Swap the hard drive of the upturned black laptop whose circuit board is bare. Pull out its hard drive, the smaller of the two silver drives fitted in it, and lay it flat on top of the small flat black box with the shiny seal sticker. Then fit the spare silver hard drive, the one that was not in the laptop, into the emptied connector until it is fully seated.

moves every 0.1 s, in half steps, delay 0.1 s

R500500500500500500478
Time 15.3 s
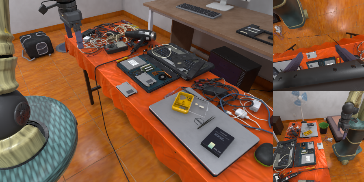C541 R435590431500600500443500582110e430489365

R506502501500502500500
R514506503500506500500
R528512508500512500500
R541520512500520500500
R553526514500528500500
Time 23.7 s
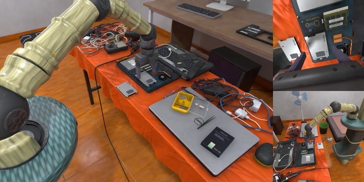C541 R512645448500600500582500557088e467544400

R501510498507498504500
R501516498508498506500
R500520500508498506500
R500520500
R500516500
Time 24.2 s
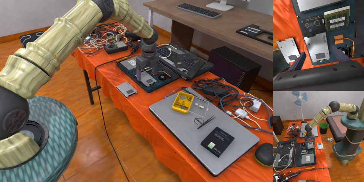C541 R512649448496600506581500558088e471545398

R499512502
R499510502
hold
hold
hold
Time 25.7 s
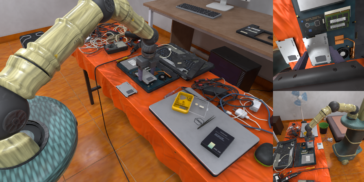C541 R512646448498600504581499559069e468543399

R502470496493500496500
hold
hold
R500500500
hold
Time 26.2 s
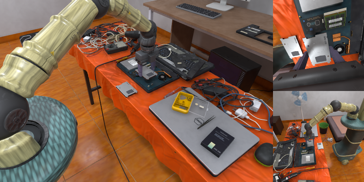C541 R512641448500600500581500559069e467542399

R501492498
R501484498
R507472486501504498500
R520466465501510498500
R533468445500518500500
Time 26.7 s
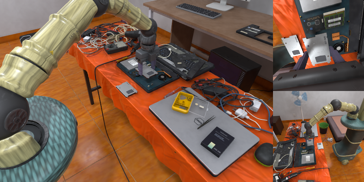C541 R513637446501600500582499557069e467536397

R545482426499528502500
R550494418499534502500
R551498416500536500500
R551498416500536500500
R551498416500536500500
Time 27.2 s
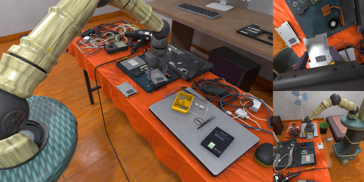C541 R526634425500600500595500531069e474529389

R552500417500536500500
R552498417500536500500
R551498416500536500500
R551498414500536500500
R551498414500536500500
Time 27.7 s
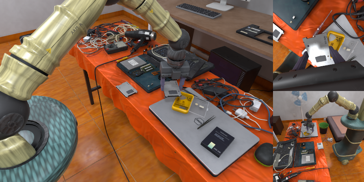C541 R540634401500600501600500497069e483526380

R551500416498534499500
R550500418498536499500
R551500416500536500500
R551498416500536500500
R551498416500536500500
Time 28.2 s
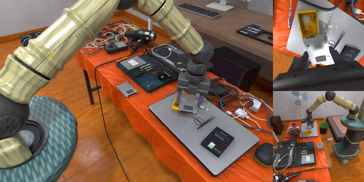C541 R554634378500600500593500463069e493528371

R550498418500536500500
R551498414500536500500
R550502418500534500500
R547508423501532498500
R537516438501524498500
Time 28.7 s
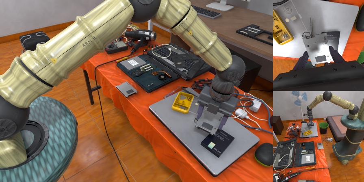C541 R568635355500600500575500434069e504533360

R525524461500514500500
R512524481
R503516495
R498508499
hold
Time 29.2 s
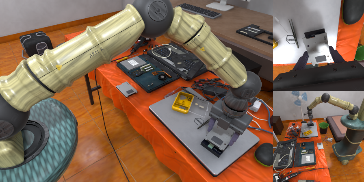C541 R573640347500600500569500427069e508538357

hold
hold
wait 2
R503502504500502500500
R505506507500504500500
R508516511500504500500
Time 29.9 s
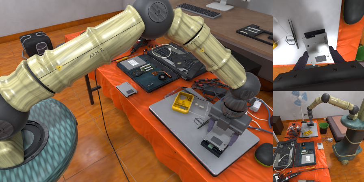C541 R573641348500600500568500427069e508539358

R509522514500506500500
R506522510
R503518504
R500514500
R500508500
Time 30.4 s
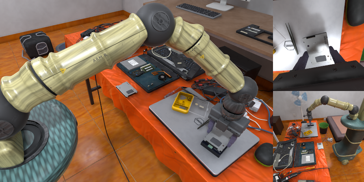C541 R574647350500600500566500425069e510544358

R500504500
hold
hold
R500502500500500500519
hold
hold
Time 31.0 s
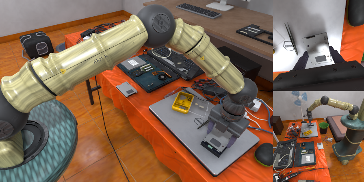C541 R575647350500600501566501425086e510545358

hold
R498492499
R500484500
R496468503500498500500
R488448510500492500500
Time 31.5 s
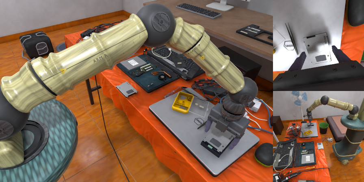C541 R574645350500600500566500425088e509542358

R471444525500484500500
R448456547500476500500
R433476564500470500500
R426490569498466499500
R424498569498466499500
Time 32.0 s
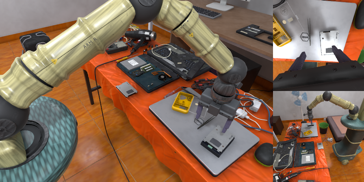C541 R562634362500600501580500440088e497528366

R426500569500466500500
R426500569500466500500
R426500569500466500500
R426498569500466500500
R426498569499466502500
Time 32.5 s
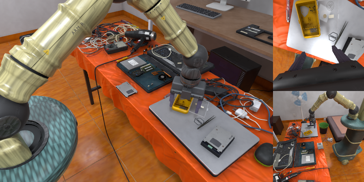C541 R542634381501600500595499469088e484520375

R424500569499468502500
R426500569500468500500
R426500569500466500500
R426500569500466500500
R426498569502468501500
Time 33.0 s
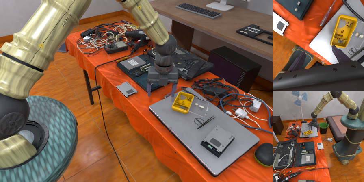C541 R521635400501600500600499501088e470517383

R424498569502468501500
R424500569500466500500
R426500569500466500500
R426502569500466500500
R426506568500466500500
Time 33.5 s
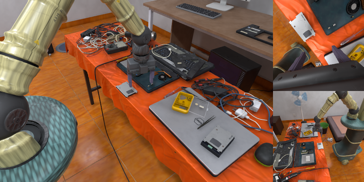C541 R500634420501600501594499533088e457517389

R435522561500468500500
R448546547500472500500
R468558531500478500500
R486554513500486500500
R496538503
